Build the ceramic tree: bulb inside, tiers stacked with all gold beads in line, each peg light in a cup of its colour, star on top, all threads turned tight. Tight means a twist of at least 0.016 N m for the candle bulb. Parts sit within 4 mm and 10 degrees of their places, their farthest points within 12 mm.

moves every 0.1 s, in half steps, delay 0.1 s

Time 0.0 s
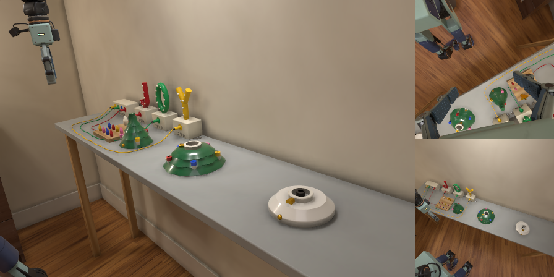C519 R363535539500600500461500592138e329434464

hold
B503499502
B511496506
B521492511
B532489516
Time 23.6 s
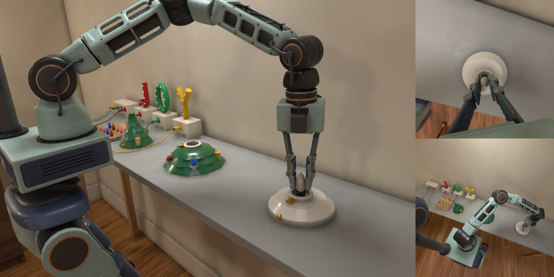C519 R544587428500600500590500456020e482485482

R500500503500606500500
R499500502500592500500
R499500502500566500500
R499500502500538500500
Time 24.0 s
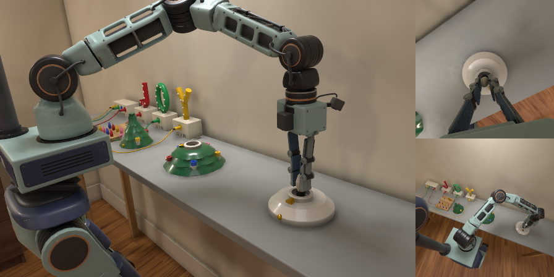C519 R544587428500600500534500406020e483490486

hold
R500500503500502500500
Re502508504
hold
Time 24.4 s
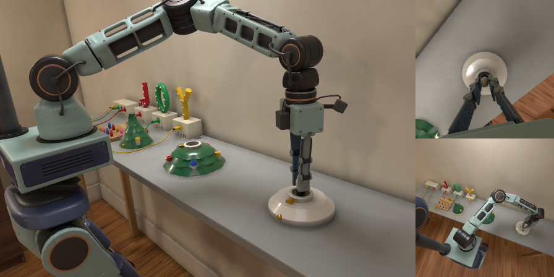C519 R544587428500600500517500401020e483491486

hold
R500500500500500500500
hold
hold
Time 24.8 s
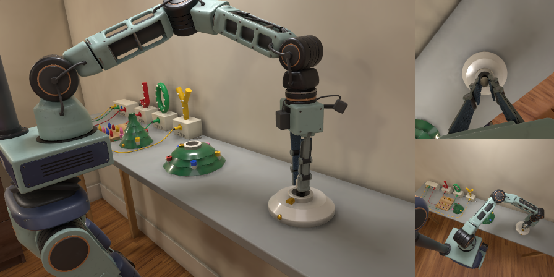C519 R544587428500600500516500401020e483492487

hold
R500500500500500500515
hold
hold
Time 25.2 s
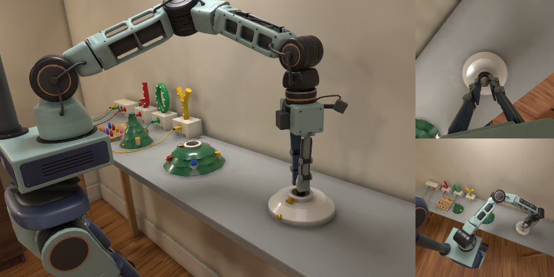C519 R544587429500600500516500401027e483492487

hold
hold
R500500500500484500500
R499500502500460500500
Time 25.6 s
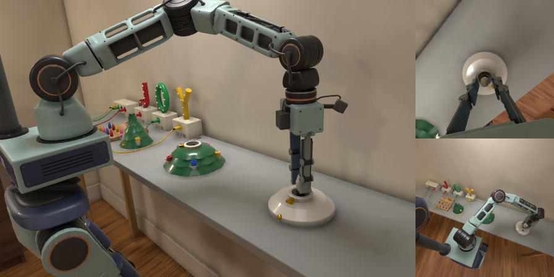C519 R544587428500600500518500402036e483492487

R499500502499434502500
R500500500500410500500e496484489
R501500498500394500500
R498500499500390500500
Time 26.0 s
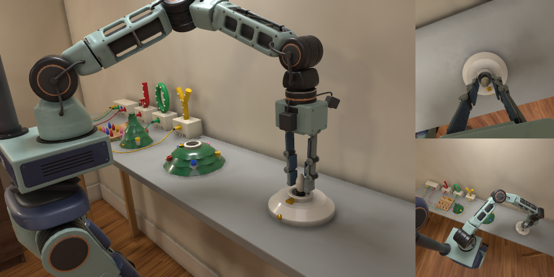C519 R544587429500600500567500426036e483489485

R502498501500390500500
R500500500500390500500e497480482
R500500500500392500500
R500500500499390502500
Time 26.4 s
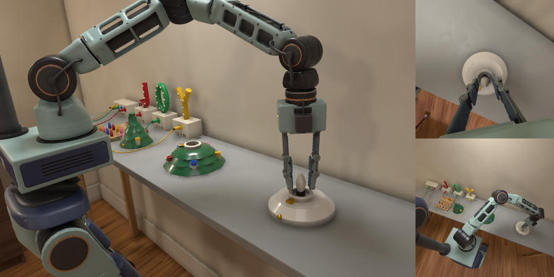C519 R544587429500600500600500500036e481484481

R500500500499392502500
R500500500500392500500e493482477
R498500499502392501500
R500498500502390501500
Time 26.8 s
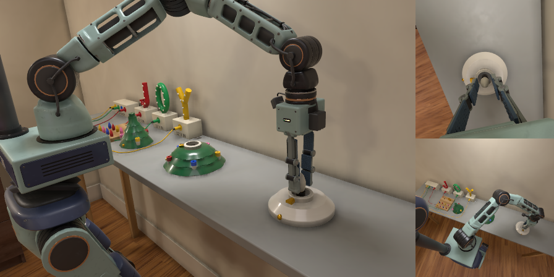C519 R544587429500600500567500574036e480479476

R501498498500392500500
R500500500500392500500
R500502500500392500500e495486478
R500500500500392500500
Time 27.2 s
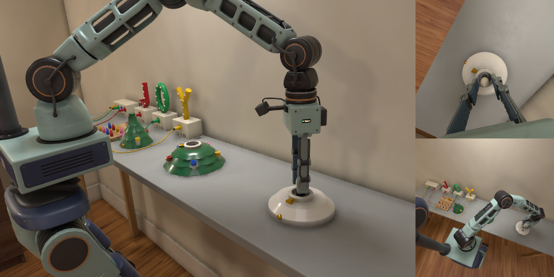C519 R544587429500600500491500600036e478475469

R500500500500390500500
R500500500500392500500
R500500500500390500500
R499500502499392502500
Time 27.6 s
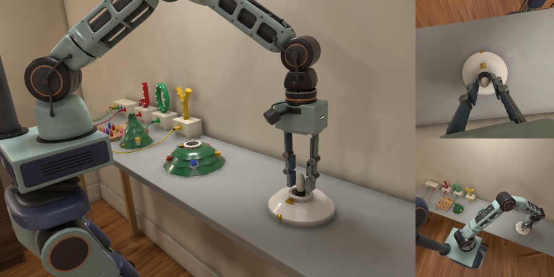C519 R544587429500600500420500561036e477472463

R500498500500392500500e493492474
R500500500500392500500
R498502499500390500500
R500500500500390500500
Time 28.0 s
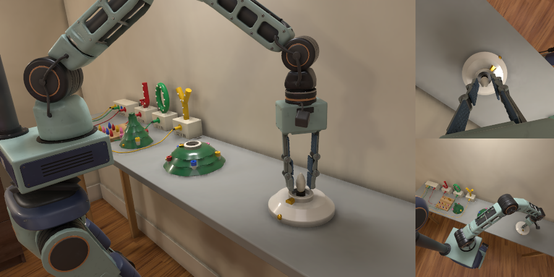C519 R544587429500600500402500482036e475470457

R501498498500408500500
R500500500500428500500
R500500500500456500500
R500500500500482500500
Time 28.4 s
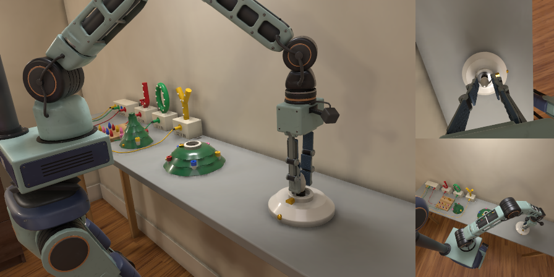C519 R544587429500600500431500427036e473468450

hold
hold
R500500500500502500483
hold
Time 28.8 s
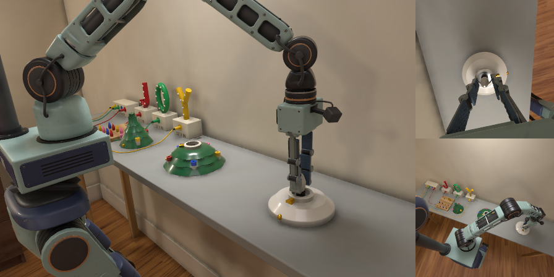C519 R544587429500600500434500425036e473468449

hold
hold
R500502500500504500500
R500502500500522500500
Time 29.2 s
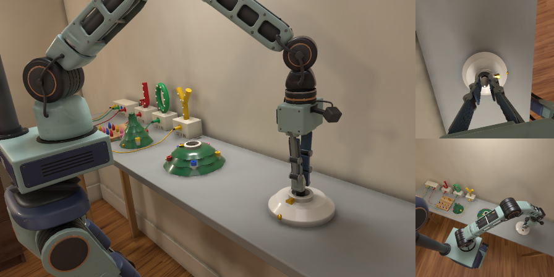C519 R544587429500600500434500425021e473468449

R500502500500546500500
R500502500500574500500e507504526
R500502500500594500500
R500502500500598500500
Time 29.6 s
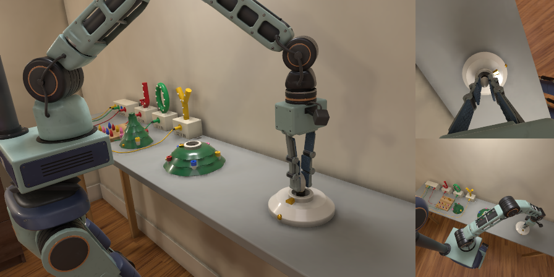C519 R544587429500600500409500460021e474469452

R500502500500600500500
R500502500500600500500e508510535
R500502500500602500500
R500502500500600500500
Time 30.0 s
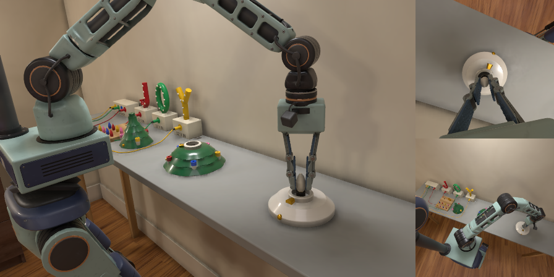C519 R544587429500600500406500534021e476471459

R500502500500602500500
R499502502500602500500
R499502502500600500500
R499502502500600500500e508516535
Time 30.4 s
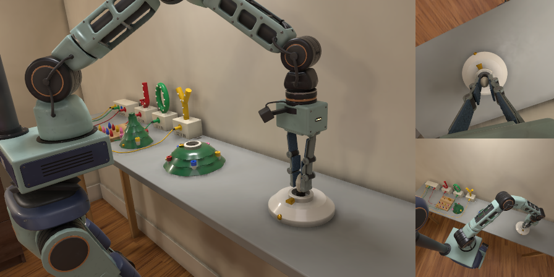C519 R544587429500600500456500590021e477473465

R499502502500602500500
R499502502499602502500
R499502502500600500500
R499502502500600500500
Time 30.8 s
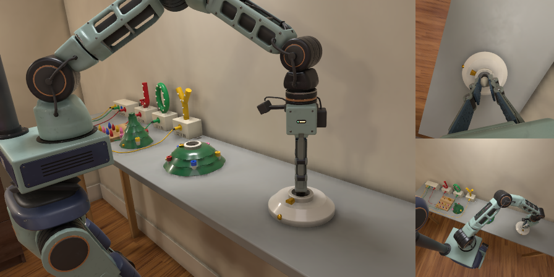C519 R544587429500600500532500595021e479476471

R499502502500600500500
R499502502500600500500e509524527
R499502502500602500500
R499502502500600500500
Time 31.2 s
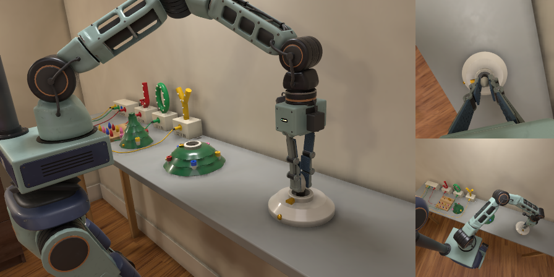C519 R544588428500600500589500546021e480480477

R499502502500600500500
R499502502500602500500
R499502502500596500500e507524521
R499502502500576500500
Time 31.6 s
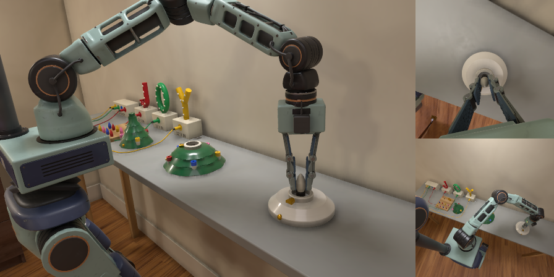C519 R544588428500600500596500471021e482484481

R499502502500558500500
R499502502500552500500
R499502502500550500500
R499502502500550500500
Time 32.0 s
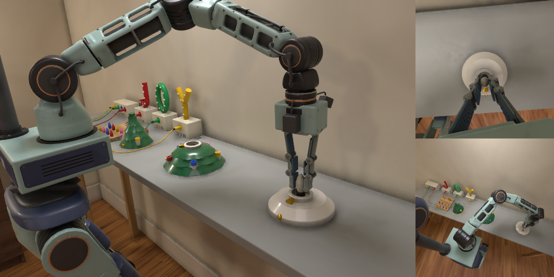C519 R544588428500600500573500432021e482488484

R499500502500550500500e504516511
R499500502500550500500
R499500502500550500500
R497502500502550501500
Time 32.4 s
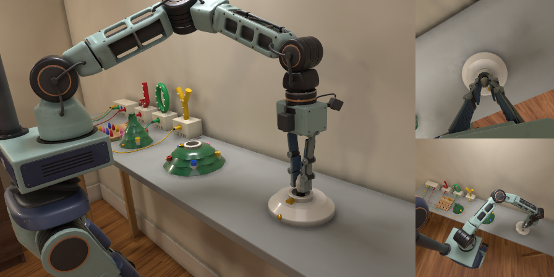C519 R544588429500600500542500409021e483490486

R499500502502544501500
R499500502500526500500
hold
hold
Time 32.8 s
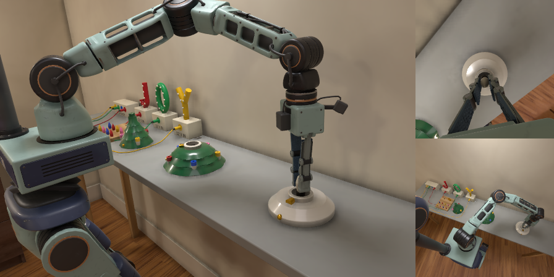C519 R544588429500600500517500401021e483492487

hold
hold
R499500502500500500519
hold
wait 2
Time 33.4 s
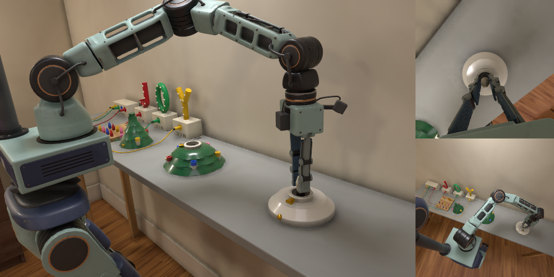C519 R544588429500600500517500401030e483492487

hold
hold
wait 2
R498484499500500500538
R497462500500498500500
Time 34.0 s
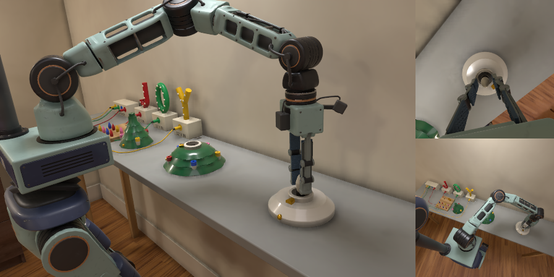C519 R544588429500600500517500401040e483492487

R492434509500492500500e484468510
R485416522500484500500e474456520
R472430534502474501500
R462454544500466503500
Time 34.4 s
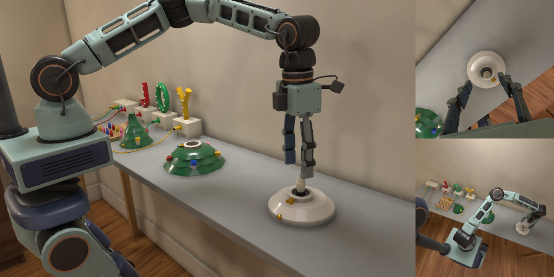C519 R542575431501600500523500403078e479485489

R460478547499464502500
R461492548500462500500
R461498548502460501500
R461500548500462503500
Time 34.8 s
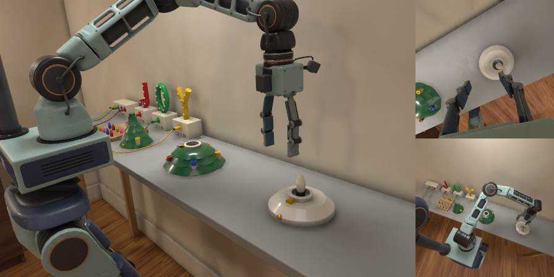C519 R534568441501600500549500413078e470475497

R461502548499464502500e461474533
R460502550500462500500e458474530
R461500548500462500500
R460500547500462503500
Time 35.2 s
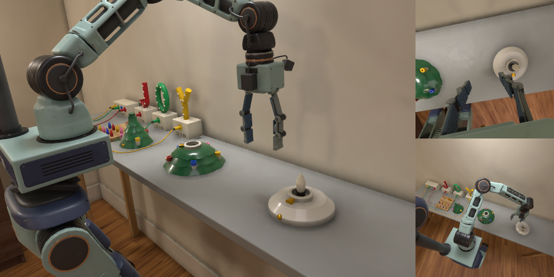C519 R525568452501600500572499431078e461468504

R461502548500462503500
R461502548500462500500
R458502549500462500500
R460500550502464501500
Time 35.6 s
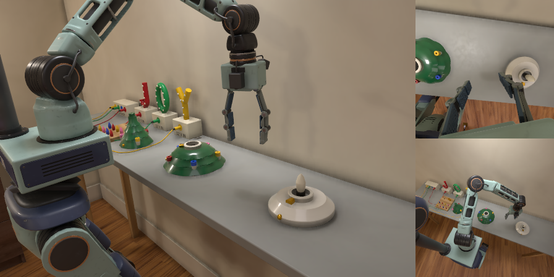C519 R516569462500600500589499455078e450461507

R461502548500462503500
R462502547499462502500e457480509
R460502550500462500500e455480508
R460500550502464501500
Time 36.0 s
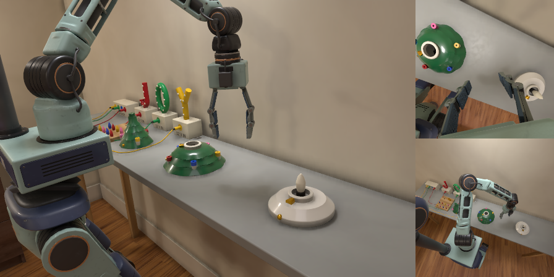C519 R507569473500600500598500482078e440455509

R461500548502464501500
R462502547500462500500
R460502550500462500500
R458502549500462503500
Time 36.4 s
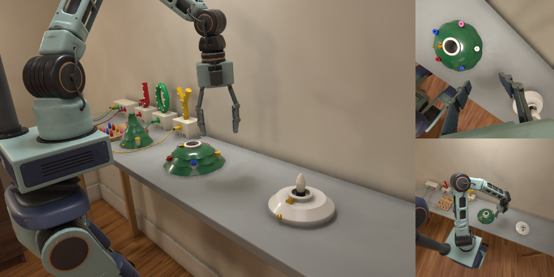C519 R499569484501600500599499511078e430450508

R461502548500462503500
R461500548500462500500
R460502547500464500500
R461504548502464501500
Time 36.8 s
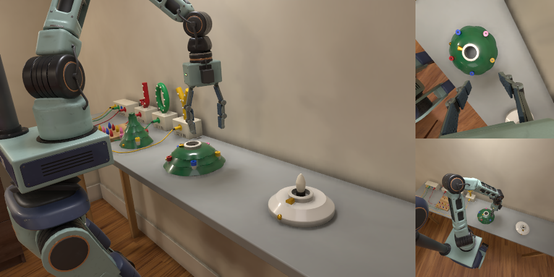C519 R490570494500600500592500539078e421446506

R461510548502462501500
R462518547500464500500e479498501
R467530541500468500500e490506512
R475540531500476500500
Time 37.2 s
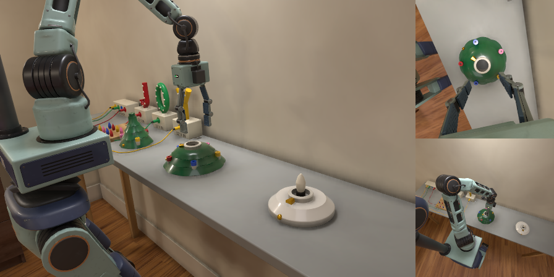C519 R481572505500600500577500563078e415444504

R486536517502488501500
R495526506502496501500
R500514500
hold
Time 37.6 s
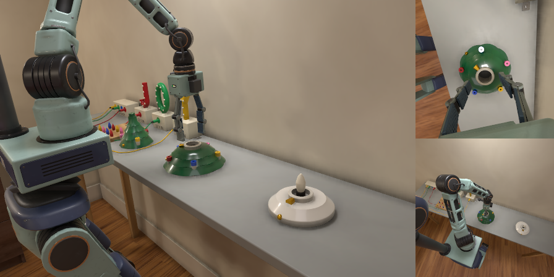C519 R478579510500600500569500572078e417446508

R498500499500500500500
hold
hold
hold
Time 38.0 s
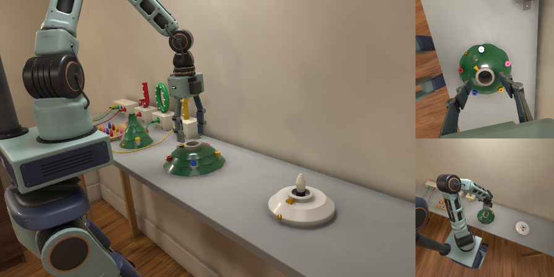C519 R478580509500600500569500572078e417446508

R500514503
R500528503
R500530503
R500524500
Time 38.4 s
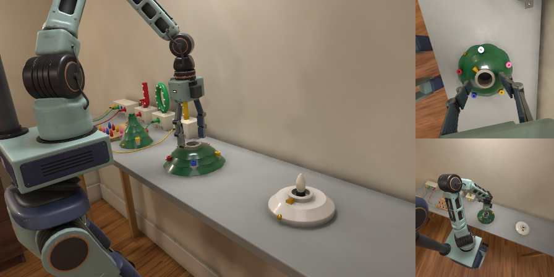C519 R478584510500600500569500572078e419448510

R500514500
hold
hold
hold
R500500500500500500470
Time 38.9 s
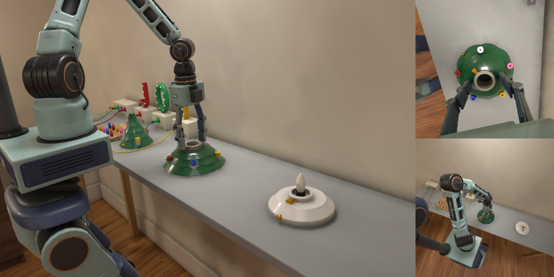C519 R478586510500600500569500572078e421449511

hold
hold
hold
hold
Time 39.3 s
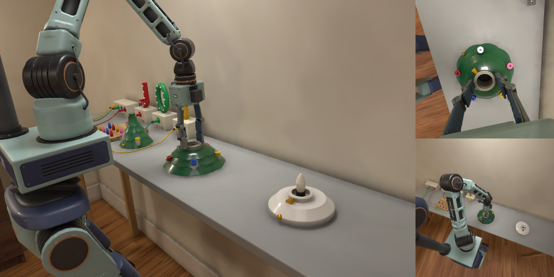C519 R478586510500600500569500572055e421449511

hold
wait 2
R500484500
R503464497500498500500
R517440485500488500500
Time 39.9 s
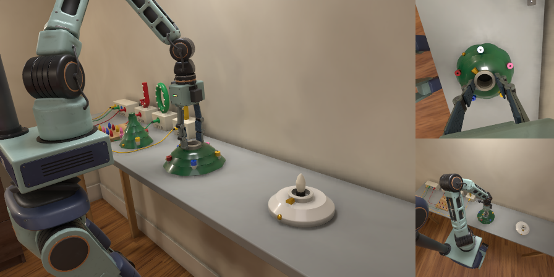C519 R478585510500600500569500572055e420449511

R535426472500476500500
R548430462500468500500
R552448457501464498500
R553460456501462498500
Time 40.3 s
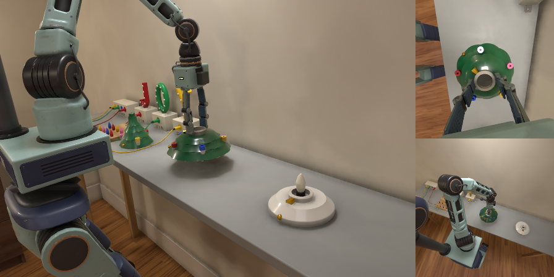C519 R484572505499600500557501582055e419443502

R553464456500462500500
R552470457498464499500e529502490
R552472457498466499500e527504491
R552470457498464499500e530504485
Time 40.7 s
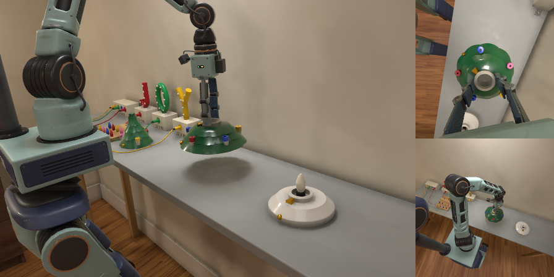C519 R496564495499600500531500595055e425442497

R552470457500464500500e531504484
R551474459501464498500
R551478459500464497500
R546484462498468499500
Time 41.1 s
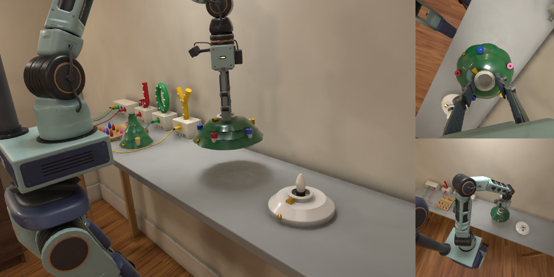C519 R507558486499600500503500600055e432444493

R534494471500476500500
R522504482501484498500
R510508490500492497500
R504506495
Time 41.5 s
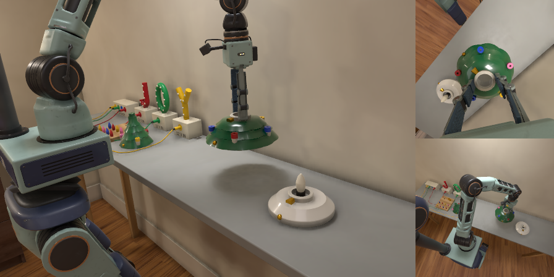C519 R515557479500600501484499599055e439446491

hold
hold
hold
hold
R500480500
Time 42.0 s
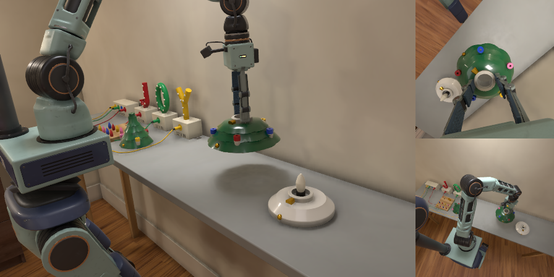C519 R516558479500600500483500599055e439446491

R503462493
R517446470
R532440444
R544454420500498500500
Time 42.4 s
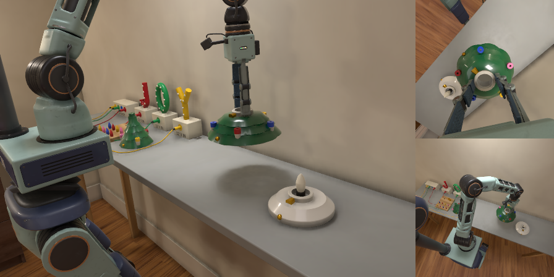C519 R517552476500600500483500598055e438445489

R548476408e552522483
R551492405
R553502404
R552510406498500499500
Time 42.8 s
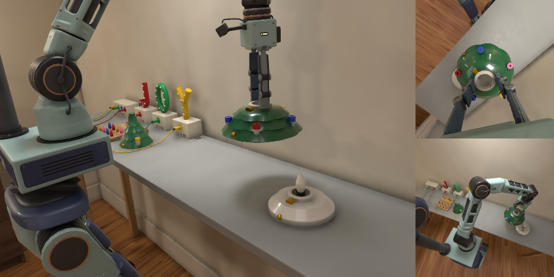C519 R528545457500600500482499598055e449449484

R549516406
R548526411
R545542418
R531566445
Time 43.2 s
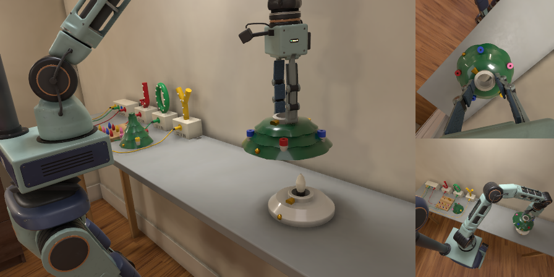C519 R539550437499600500482499598055e464458475

R515584471e539542490
R505582491
R501570498
R499544502
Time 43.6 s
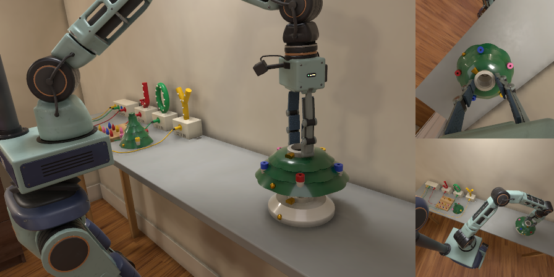C519 R544567428500600500482500598055e473467471

R497526503
R499508502
hold
R500496500500498500500
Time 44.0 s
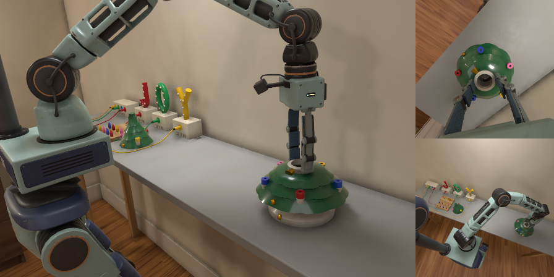C519 R544574428500600500482500598055e475470471

hold
hold
hold
R499498502
hold
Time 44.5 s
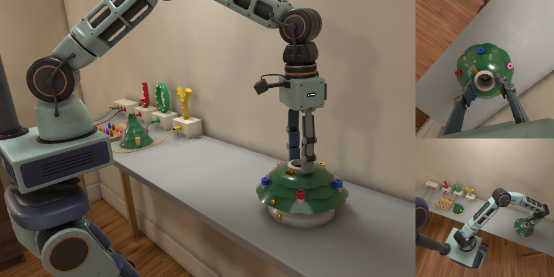C519 R544574428500600500481500598055e475470471

R500502500
R500506500
R500508500
R500506500
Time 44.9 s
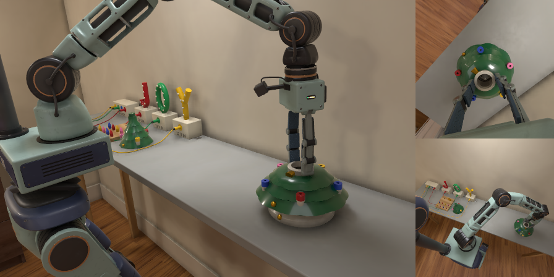C519 R544576428500600500481500598055e475470471

R500506500
R500508500
R499508502
R497506500
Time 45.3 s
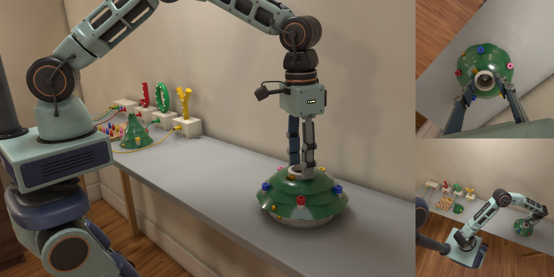C519 R544578428500600500481500598055e476471471

R497506500
R500498500
hold
hold
